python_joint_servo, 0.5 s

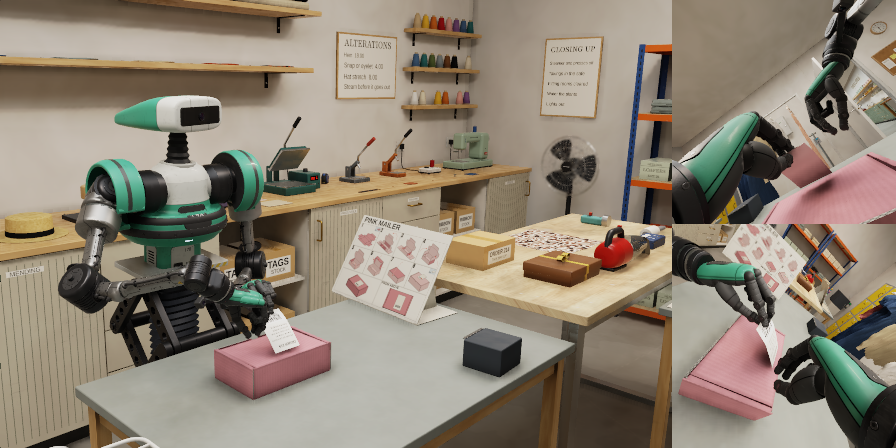R joints 41 34 -30 89 87 -80 -55, 501 -119 154, 3 20 -98, 12 97 20, 5, tips 15 37 124, 24 57 126, 6 57 125, -10 40 66, -21 39 60. L joints -5 14 -48 112 81 44 -85, 435 -18 160, 91 -10 -41, -41 4 -91, 0, tips 15 -40 124, 24 -51 126, 6 -51 125, -10 -43 56, -22 -42 51. Torso joints 307. Base. Camera 1655 -1031 726, -68 70 -21, 72 70 1
right.servo_j([0.716, 0.602, -0.515, 1.560, 1.511, -1.391, -0.968])
right.gripper.move(0.005)
right.move_thumb(0.015, 0.037, 0.124)
right.move_index(0.024, 0.057, 0.126)
right.move_middle(0.006, 0.057, 0.125)
right.move_ring(-0.010, 0.040, 0.066)
right.move_little(-0.021, 0.039, 0.060)
left.servo_j([-0.083, 0.252, -0.845, 1.959, 1.410, 0.771, -1.483])
left.gripper.move(0.000)
left.move_thumb(0.015, -0.040, 0.124)
left.move_index(0.024, -0.051, 0.126)
left.move_middle(0.006, -0.051, 0.125)
left.move_ring(-0.010, -0.043, 0.056)
left.move_little(-0.022, -0.042, 0.051)
torso.move(0.307)
base.move(0.000, 0.000, 0.000)

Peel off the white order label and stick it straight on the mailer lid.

right.servo_j([0.717, 0.602, -0.516, 1.558, 1.511, -1.391, -0.969])
right.gripper.move(0.006)
right.move_thumb(0.015, 0.036, 0.124)
right.move_index(0.023, 0.058, 0.125)
right.move_ring(-0.010, 0.040, 0.067)
right.move_little(-0.021, 0.039, 0.059)
left.servo_j([-0.075, 0.293, -0.901, 1.862, 1.272, 0.863, -1.300])
left.move_thumb(0.015, -0.049, 0.121)
left.move_index(0.022, -0.046, 0.124)
left.move_middle(0.006, -0.047, 0.122)
left.move_ring(-0.010, -0.043, 0.055)
